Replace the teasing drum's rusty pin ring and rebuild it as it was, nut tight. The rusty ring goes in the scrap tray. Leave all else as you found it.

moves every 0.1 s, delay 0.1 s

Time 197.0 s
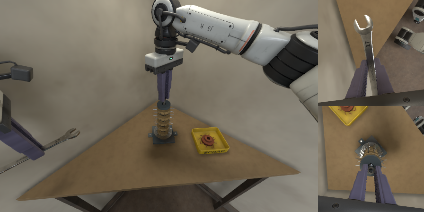C540 R510569344500600500428500430016e573520306 L423575291500600500570500429017e374514234

R500509500
R500509500
R500506500
hold
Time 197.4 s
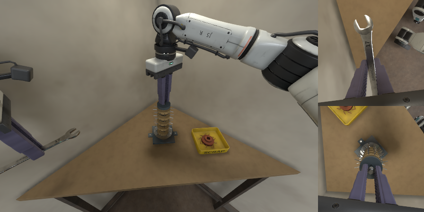C540 R510573344500600500428500431016e573522307 L423575291500600500570500429017e374514234

hold
R500502500500524500500
R500502500500548500500
R500502500500557500500
R500502500500559500500
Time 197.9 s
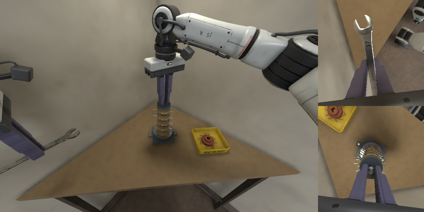C540 R510573344500600500409500459016e573522307 L423575291500600500570500429017e374514234

R500502500500559500500
R499502500500558500500
R499502500500559500500e501495498
R500502500500559500500
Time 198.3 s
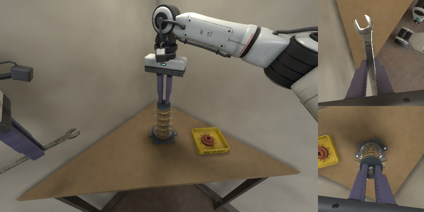C540 R510573345500600500410500544016e573520306 L423575291500600500570500429017e374514234

R500502500500558500500
R499502500500559500500
R499502500500559500500e499493498
R499502500500559500500
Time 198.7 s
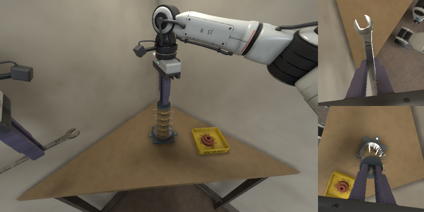C540 R510573344500600500478500597016e573518306 L423575291500600500570500429017e374514234

R499502500500559500500
R499502500500558500500
R499502500500558500500
R499502500500559500500
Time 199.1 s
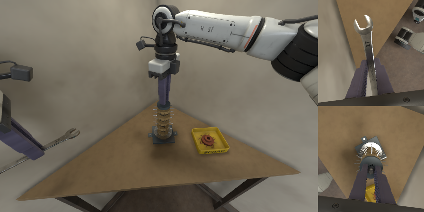C540 R510573344500600500561500579016e573515305 L423575291500600500570500429017e374514234

R499502500500559500500
R499502500500558500500e500491496
R499502500500558500500
R499502500500559500500
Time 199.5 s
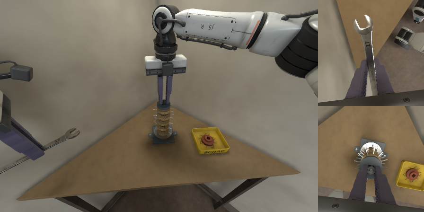C540 R510573344500600500599500515016e573512304 L423575291500600500570500429017e374514234

R499502500500559500500
R499502500500559500500
R499502500500558500500
R499502500500558500500
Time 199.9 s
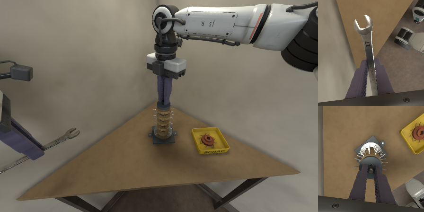C540 R510573344500600500566500425016e573509303 L423575291500600500570500429017e374514234

R499502500500559500500
R500502500500555500511
R500502500500534500500
R500502500500512500500
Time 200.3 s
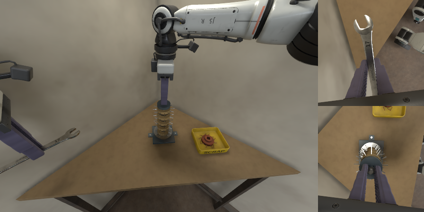C540 R510574344500600500487500401016e572506301 L423575291500600500570500429017e374514234

hold
hold
hold
R500500500500496500500
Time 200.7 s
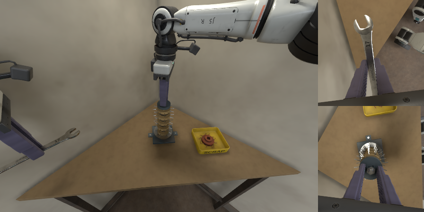C540 R510574344500600500476500403027e572506301 L423575291500600500570500429017e374514234

R500500500500476500500e499499500
R500500500500454500500
R500499500500445500500
R500500500500443500500
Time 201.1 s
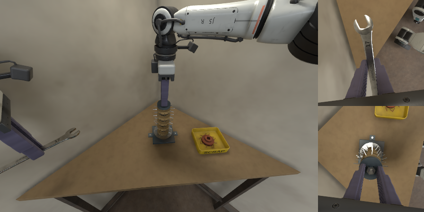C540 R510574344500600500512500401027e572506301 L423575291500600500570500429017e375514234

R500500500500442500500
R500500500500443500500
R500500500500443500500
R500500500500442500500
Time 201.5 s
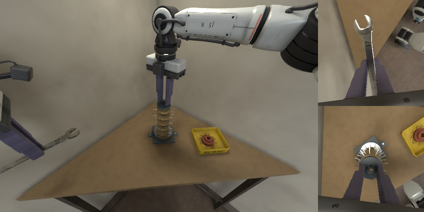C540 R510574344500600500584500445027e573510303 L423575291500600500570500429017e374514234

R500500500500442500500
R500499500500443500500
R500500500500443500500
R500500500500443500500
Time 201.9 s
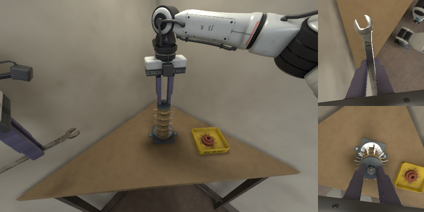C540 R510574344500600500596500529027e573514304 L423575291500600500570500429017e374514234

R500500500500443500500e501503501
R500500500500442500500
R500500500500442500500
R500500500500443500500
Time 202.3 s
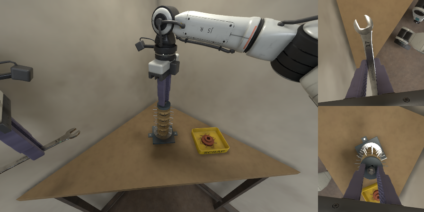C540 R510574344500600500549500587027e573516305 L423575291500600500570500429017e374514234

R500500500500443500500
R500500500500443500500
R500500500500443500500
R500500500500442500500
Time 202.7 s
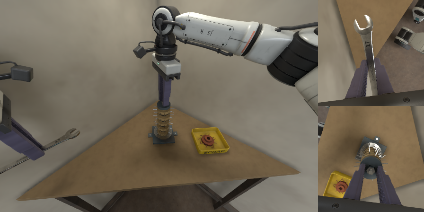C540 R510574344500600500455500589027e574519306 L423576291500600500570500429017e374514234

R500500500500442500500
R500499500500443500500
R500500500500443499500e498500500
R500500499500446499473
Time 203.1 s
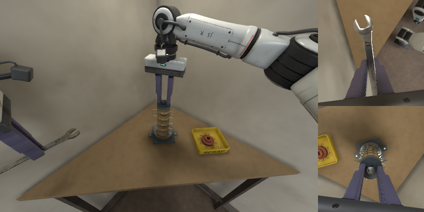C540 R510574344499600500403499523027e574521306 L423575291500600500570500429017e374514234

R500499499500466500500
R500500500
hold
hold
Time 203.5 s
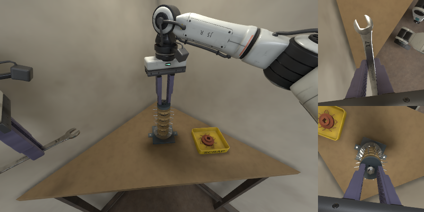C540 R510574344500600500404500472027e574521307 L423575291500600500570500429017e374514234

R500500500500500500500
hold
hold
R500500500500524500500
R499500500500549500500
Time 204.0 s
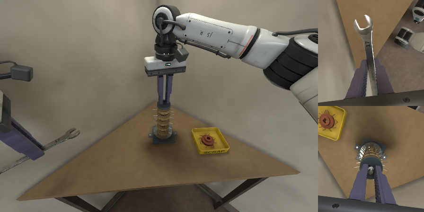C540 R510574344500600500404500472016e574521306 L423575291500600500570500429017e374514234

R499500500500557500500
R499500500500557500500
R499500500500557500500
R499500500500557500500
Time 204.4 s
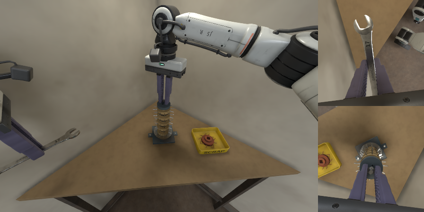C540 R510574344500600500419500558016e573520306 L423575291500600500570500429017e374514234

R499500500500558500500e500493498
R499500500500558500500
R499500500500557500500
R499500500500557500500
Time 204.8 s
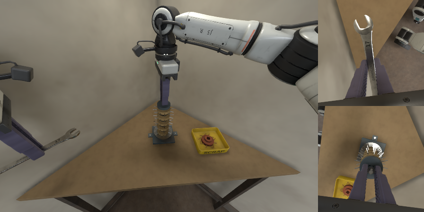C540 R510574344500600500492500600016e573518306 L423575291500600500570500429017e374514234

R499500500500558500500
R499500500500558500500
R499500500500557500500e500492497
R499500500500557500500
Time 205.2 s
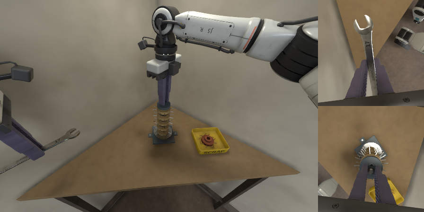C540 R510574344500600500572500570016e573516305 L423576291500600500570500429017e374514234

R499500500500558500500
R499500500501558500500
R499500500500557500500
R499500500500557500500
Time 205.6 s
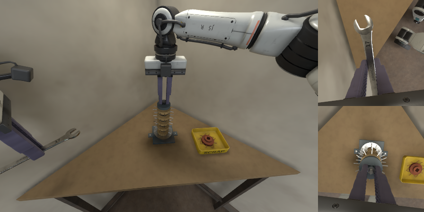C540 R510574344500600500600500490016e573513304 L423576291500600500570500429017e374514234

R499500500500557500500e499490495
R499500500500557500500
R500500500500558500500
R500500500500558500500
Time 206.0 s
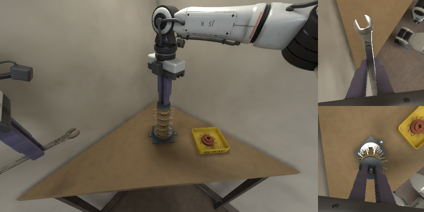C540 R510574344500600500557500418016e572509302 L423575291500600500570500429017e374514234

R500500500500557500500
R500500500500553500511
R500500500500534500500
hold
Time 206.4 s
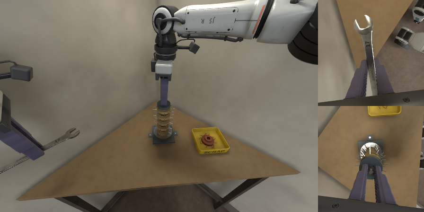C540 R510574344500600500480500402016e572506301 L423575291500600500570500429017e374514234

hold
hold
R500500500
R500500500500496500500
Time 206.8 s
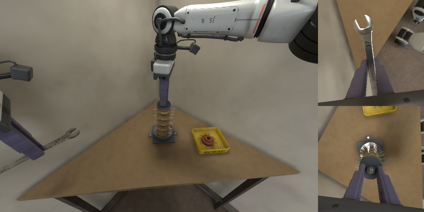C540 R510574344500600500476500403027e572505301 L423575291500600500570500429017e374514234

R500500500500476500500
R500500500500454500500
R501500500500445500500
R500500500500443500500
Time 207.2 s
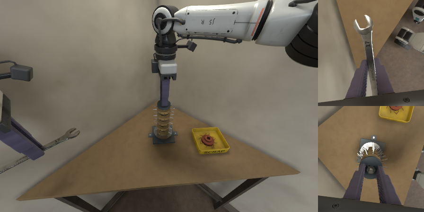C540 R510574344500600500522500402027e572507302 L423575291500600500570500429017e374514234

R500500500500442500500
R500500500501442500500
R500500500501443500500e501504502
R500500500500443500500
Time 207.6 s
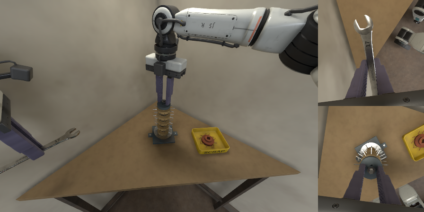C540 R510574344500600500584500445027e573511303 L423575291500600500570500429017e374514234

R500500500500443500500
R500500500500443500500
R500500500500442500500
R500500500500442500500
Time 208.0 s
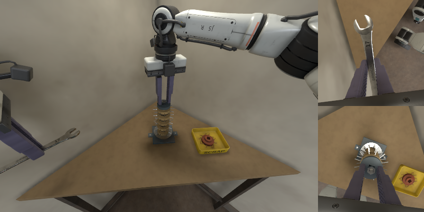C540 R510574344500600500592500539027e573514304 L423575291500600500570500429017e374514234

R501501500500443500500
R500500500500443500500
R500500500500443500500e499502501
R500500500500442500500
